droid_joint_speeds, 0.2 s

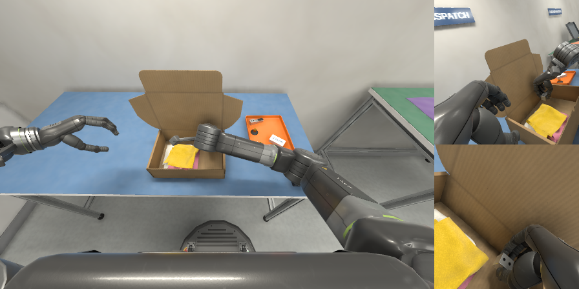R joints 56 10 -73 101 14 -91 69, 470 57 867, 11 0 -99, 99 11 10, 16, tips 15 30 124, 21 62 126, 4 60 125, -13 57 122, -27 58 109. L joints 76 102 -87 114 -20 40 117, 364 341 1021, 16 -56 -81, -74 47 -48, 44, tips 15 -17 124, 21 -76 125, 4 -76 125, -13 -76 122, -28 -78 110. Torso joints 298. Base. Head 0 52. Camera 84 3 1379, 59 0 -81, 0 -100 0

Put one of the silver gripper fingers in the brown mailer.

[-0.11, 0.02, -0.17, -0.17, -0.13, 0.26, 0.11, 0.99, 0.000, 0.000, 0.000, 0.000, 0.000, 0.000, 0.000, 0.000, 0.000, 0.000, 0.000, 0.000, 0.000, 0.000, 0.000, 0.00, 0.00, -0.01, 0.00, 0.00, 0.00, -0.01, 0.54, 0.000, 0.000, 0.000, 0.000, 0.000, 0.000, 0.000, 0.000, 0.000, 0.000, 0.000, 0.000, 0.000, 0.000, 0.000, 0.002, 0.000, 0.000, 0.00, 0.00, 0.00]
